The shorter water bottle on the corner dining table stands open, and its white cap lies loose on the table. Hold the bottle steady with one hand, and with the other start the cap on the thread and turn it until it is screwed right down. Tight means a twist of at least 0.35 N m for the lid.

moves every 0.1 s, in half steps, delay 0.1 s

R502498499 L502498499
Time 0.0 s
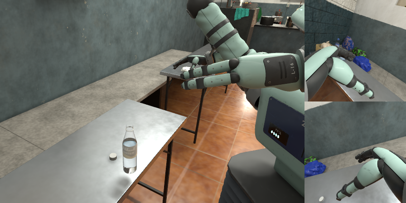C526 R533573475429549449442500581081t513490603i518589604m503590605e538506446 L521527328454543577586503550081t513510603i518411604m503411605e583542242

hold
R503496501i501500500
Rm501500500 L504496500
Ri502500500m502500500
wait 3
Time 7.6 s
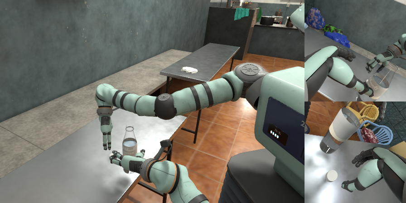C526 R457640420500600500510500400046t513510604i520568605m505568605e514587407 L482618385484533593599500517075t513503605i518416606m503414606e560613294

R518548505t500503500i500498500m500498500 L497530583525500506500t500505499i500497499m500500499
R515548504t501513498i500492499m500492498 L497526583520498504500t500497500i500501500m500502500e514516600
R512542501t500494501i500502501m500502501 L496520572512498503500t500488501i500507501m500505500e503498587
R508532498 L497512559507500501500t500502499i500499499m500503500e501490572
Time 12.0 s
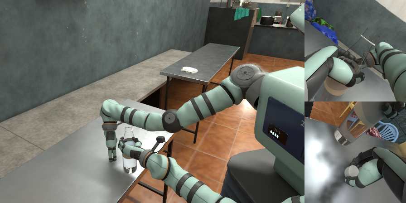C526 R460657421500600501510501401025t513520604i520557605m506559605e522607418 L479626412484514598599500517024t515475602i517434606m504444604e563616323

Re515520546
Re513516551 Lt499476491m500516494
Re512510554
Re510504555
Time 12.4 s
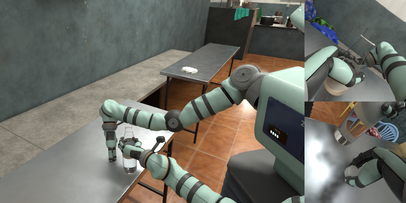C526 R460657421500600501510501401025t513520605i520557605m506558605e525611426 L479626412484514598599500517024t514475602i517434606m503444604e563616323

Re508496554
Re505490553
Re502484552
Re499478549
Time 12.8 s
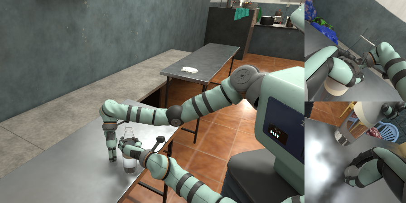C526 R461657421501600501510501401025t513520605i520557605m506558605e527610440 L479626412484514598599500517024t514475602i517434606m503444605e563615323

R496488506
R490478511
R480460518t502510498i499495499
R473442526t502508498i500496499
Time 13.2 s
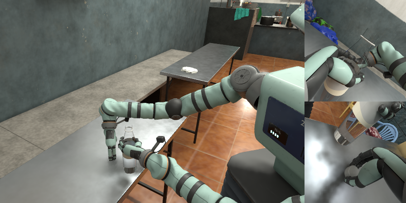C526 R459655422501600500510500400025t513520605i520557605m506558605e526607444 L479626412484514598599500517024t514475602i517434606m503444605e563615323

R470422530500498500500
R470404530500496500500m500496498 L501500497
R476392524501496502500t500509498i499496499
R486386518 L503500496
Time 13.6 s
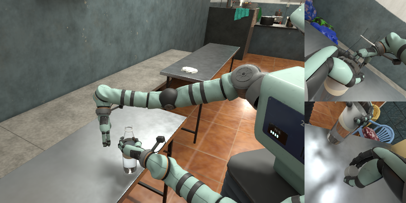C526 R452640429500600500511500401025t514520604i521557605m506558605e518593443 L479626412484514598599500517024t514475602i517434606m503444605e563615323

R498386505500498500500t500510498 L503502496
R511388495500496500500t500511498i499495499 Lt499476491m501516493e496496500
R525392482t500512498i499494499m499495499
R537400470500498500500e512486539
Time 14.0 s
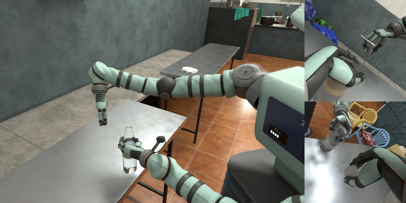C526 R451612431499600500514500401025t514520604i520557606m506558605e516583447 L479626412484514598599500517024t514475602i517434606m503444604e562615323

R552414456499496498500e519488551
R568430444
R578450435498496496500 Lt498477492
R581468429
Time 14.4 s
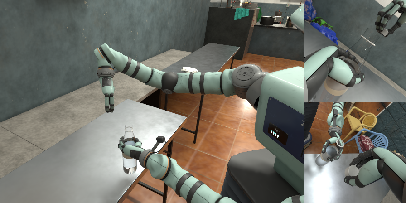C526 R461596422499600501516501401025t513520605i520557606m505558605e520582456 L479626412484514598599500517024t514475602i517434606m503444604e562615323

R573488435496496497500
R561502447
R544512462e510530498
R530516475
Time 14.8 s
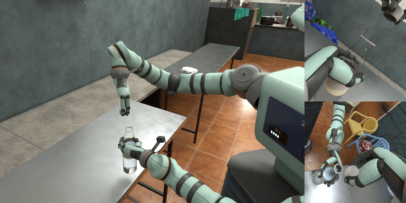C526 R477592409499600501518501402025t513520605i520557606m505558605e524586461 L479626412484514598599500516024t513476602i517434606m503444604e562615323

R516510486
Rt500508498i499496499m501496499
R503498496
hold
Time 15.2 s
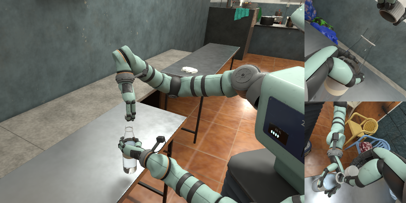C526 R480595406500600500518500402025t513520605i520557606m505559605e525590460 L479626412484514598599500517024t513476602i517434606m503444604e562615323

hold
hold
hold
R499500498
hold
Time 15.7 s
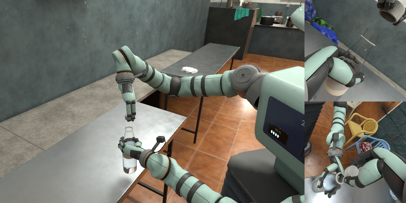C526 R481595406500600500518500402025t513520605i520557606m506559605e525590460 L479626412484514598599500517024t513476602i517434606m503444604e562615323

hold
hold
R501512497
R501526497 Lt497477492
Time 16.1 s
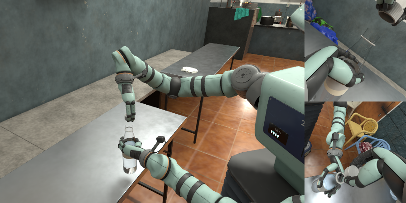C526 R480596406500600500518500402025t513520605i520557606m506559605e525590460 L479626412484514598599500517024t513476602i517434606m503444604e562615323

R499528498
R501524497
R502520499
R502516499
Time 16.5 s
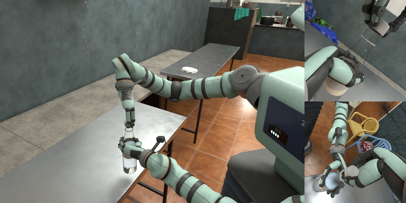C526 R480602405500600500518500402025t513520605i520557606m506559605e526594459 L479626412484514598599500517024t513476602i517434606m503444604e562615323

R501512497
R501508497500504500500
R501502497500522500500e510520498
R502500499501546502500
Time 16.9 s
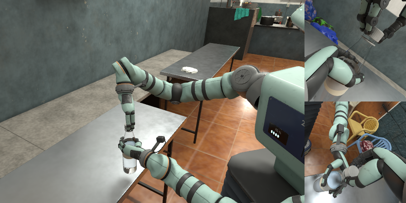C526 R480605405500600500514500401025t513520605i520557606m506558605e527597459 L479626412484514598599500517024t513476602i517434606m503444604e562615323

R502500499500570500500t502510498i500495499m499495498
R501500497500584500500t502511498e532530516
R501500497500590500500t503512498m499494498
R499500498500594500500e523514516
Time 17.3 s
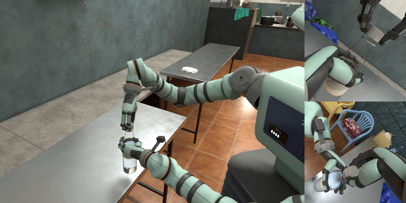C526 R480605405500600500453500412025t512520605i520556606m505558605e535603463 L480626412484514598599500517024t513476602i517434606m503444604e562615323

R499500498500594500500
R501500497498592501500e501490513
R501500497499592503500
R499498498501592502500e476464500
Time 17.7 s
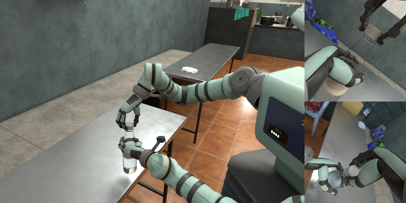C526 R480605405500600500411500455024t513520605i520556606m505558605e536602466 L480626412484514598599500517024t513476602i517434606m503444604e562615323

R499498498500592500500
R499500498500590500500
R501498497500584500500
R501498497499572503500e459398488
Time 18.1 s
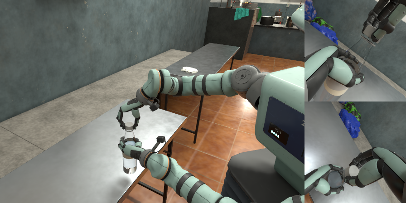C526 R480605405500600500405500530024t513521605i521557606m505559605e526585464 L480626412483514598599500517024t512476602i517434606m503444604e562615323

R500498500499544503500
hold
Rt501509498
Rt501507499m500495499
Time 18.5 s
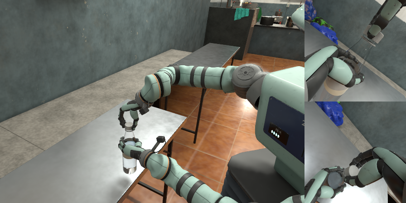C526 R479605405499600500412499548024t514521605i521557606m505559605e523576464 L480626412484514598599500517024t512476602i517434606m503444604e562615323

R502498499t500506499i499497499m500496499
Rt500502500i500499500m500499500
Rt500500499i500501500m500501500
Rt500499500i500501500m500502500
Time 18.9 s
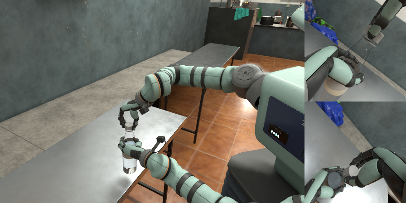C526 R479605405499600500412500548026t513520605i521557606m505559605e523576464 L480626412484514598599500517024t512476602i517434606m503444604e562615323

Rt500498500i500502500m500502500
Rt500498500i500502500m500503500
Rt500495500i500507500m500505500 Lt499477493
Rm500504500
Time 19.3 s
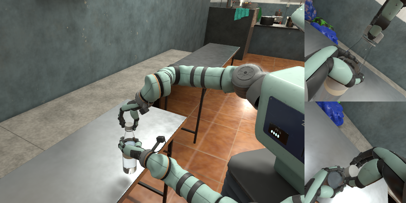C526 R479606405499600500412500548032t513517605i521561606m505563606e523576464 L479626412484514598599500517024t512476602i517434606m503444604e562615323

Rm500502500
Ri499501500
R501498497500496500500t499500500
R501498497500478500500e511504515
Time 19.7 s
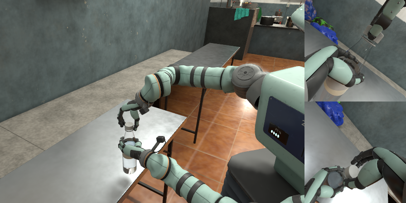C526 R479605405499600500412500547039t513514605i520565606m505565606e523576464 L479626412484514598599500517024t512476603i517434606m503444604e562615323

R502496499500454500500
R502496499499430498500
R502498499500416500500
R502498499501410502500
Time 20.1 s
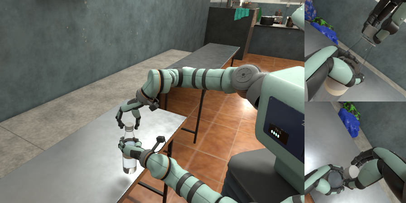C526 R480605405501600500400501508038t512514605i520565606m505565606e528581469 L479626412484514598599500517024t512476603i517434606m503444604e562615323

R502498499500408500500e538540524
R499498498500408500500
R499498498500408500500e515532499
R502496499500408500500
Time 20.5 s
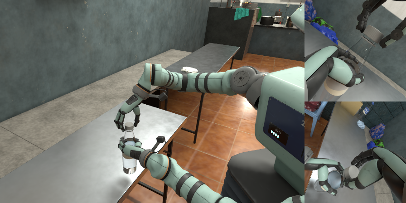C526 R479605405500600500419500442038t512514605i520565606m505565606e536589474 L479626412484514598599500517024t512476603i517434606m503444604e562615323

R502498499500408500500e488518479
R500496500500410500500
R499496498500410500500
R501498497501416502500e462492462 L501502497t500476492i499507500
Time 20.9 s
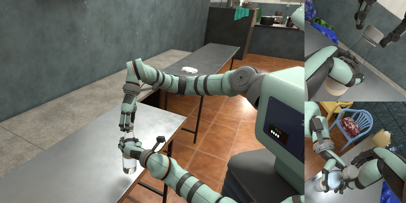C526 R479605405500600500484500401038t512514605i520565606m505565606e532591469 L479626412484514598599500517024t512476603i517434606m503444604e562615323

R502498499501428502500
R502496499500458500500
hold
hold
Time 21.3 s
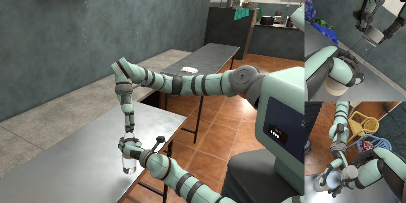C526 R479605405500600499518499402038t512514605i520565606m505565606e528590464 L479626412484514598599500517025t512476603i517434606m503444604e562615323

hold
R502498499502500499500t500501500i500498500
R503498501t500503500i500495500m500497500
Rt500506500i500493500m500495500
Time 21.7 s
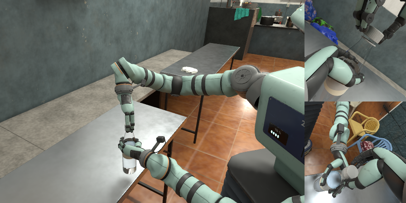C526 R480605405500600500518500402037t512514605i520564606m505565606e527590464 L479626412484514598599500517025t512476603i517434606m503444604e562615323

Ri500493500m500495500
Rt500505500i500493500m500495500
Rt500500499m500495500
Ri500498499m500494499
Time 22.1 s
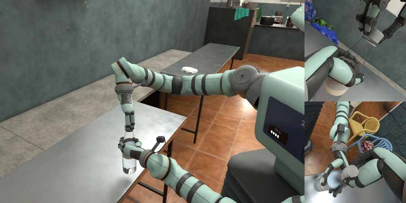C526 R480605405500600500518500402028t513518605i520558606m505559606e528589465 L479626412484514598599500517025t512476603i517434606m503444604e562615323

Rt500503500i500495499m500499500
Rt501510499i500494499m500498499
Rt501515497i499492498m500497498
Rt501517496i499490498m500494498
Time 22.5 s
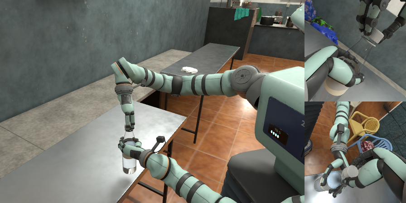C526 R480605405500600500518500402026t513518605i521556606m505557606e528589465 L479626412484514598599500517025t512476603i517434606m503444604e562615323

R502498499500504500500i498490497m500494498
R502498499500522500500
R502498499501546502500
R500498500501570502500t502515496e531518528
